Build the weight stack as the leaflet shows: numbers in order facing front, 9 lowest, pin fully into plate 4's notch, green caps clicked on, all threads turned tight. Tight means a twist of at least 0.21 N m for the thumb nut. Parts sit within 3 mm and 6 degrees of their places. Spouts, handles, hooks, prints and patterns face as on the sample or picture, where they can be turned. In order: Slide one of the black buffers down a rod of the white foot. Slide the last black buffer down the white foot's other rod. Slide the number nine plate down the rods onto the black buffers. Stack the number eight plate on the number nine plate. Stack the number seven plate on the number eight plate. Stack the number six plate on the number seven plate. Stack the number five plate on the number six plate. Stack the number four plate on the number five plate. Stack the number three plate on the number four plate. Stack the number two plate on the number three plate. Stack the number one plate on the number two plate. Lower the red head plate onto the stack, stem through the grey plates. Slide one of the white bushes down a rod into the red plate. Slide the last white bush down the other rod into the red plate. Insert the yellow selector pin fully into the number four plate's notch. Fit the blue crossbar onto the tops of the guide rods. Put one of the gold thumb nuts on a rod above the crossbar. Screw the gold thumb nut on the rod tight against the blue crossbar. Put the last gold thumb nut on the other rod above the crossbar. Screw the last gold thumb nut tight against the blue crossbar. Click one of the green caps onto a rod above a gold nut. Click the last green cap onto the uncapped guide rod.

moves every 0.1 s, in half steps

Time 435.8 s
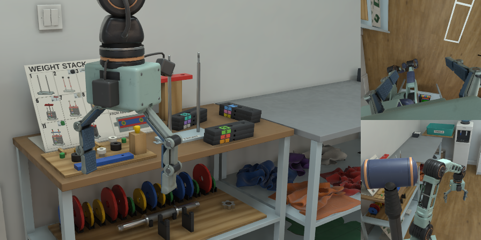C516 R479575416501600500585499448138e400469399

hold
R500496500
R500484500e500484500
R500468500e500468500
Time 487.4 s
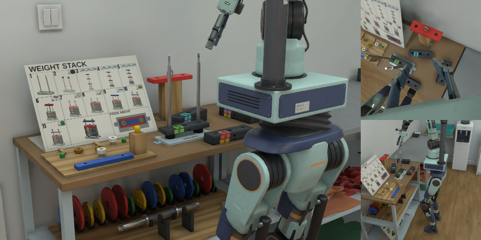C516 R532551680465592516532495594075e569439595

R482490516500538494500
R482494516500538494500
R483498514502536496500
R478500512500538497500
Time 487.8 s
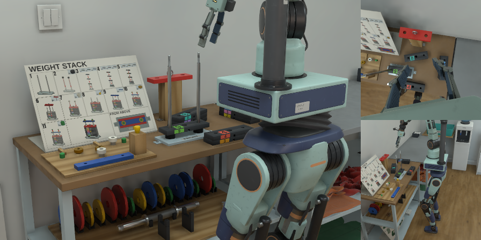C516 R527549683475593525557493582075e566439593

R480502511500538497500
R480504511500538497500
R480508511500538497500
R480510508500538500500
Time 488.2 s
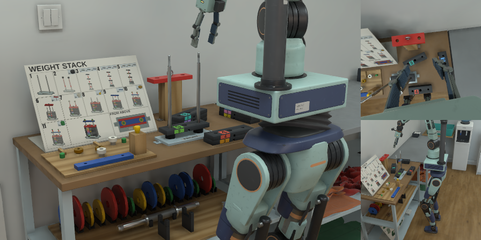C516 R523550685485594531578492562075e561439593

R478512509500538500500
R480512508501538499500
R479516506503540500500
R477518505503538500500
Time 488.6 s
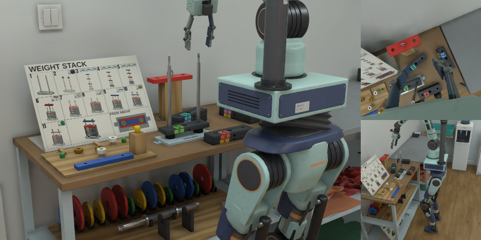C516 R518553687495594535592491537075e555441596

R477520505503538500500
R479522503504538502500
R480524502504538502500
R479526501504538502500
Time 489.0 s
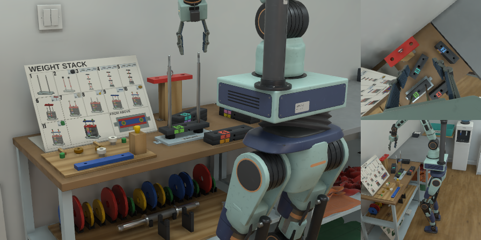C516 R513558688504593538599492510075e546443598

R479530501507538502500
R480532499508536500500
R479534498510536499500
R477540496510536499500
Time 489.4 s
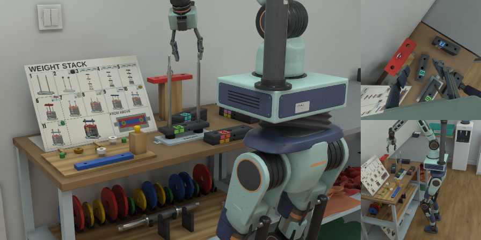C516 R509565688515590540598492481075e535448600

R479546492513536499500
R482550492516536499500
R482554489519534496500
R484562485520530492500
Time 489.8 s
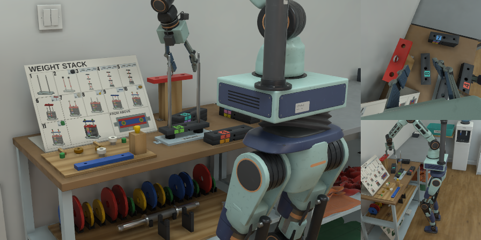C516 R504576686527585544589495455075e518457599

R485570481524526491500
R490578477526522490500
R494584473529516487500
R495584472532510484500
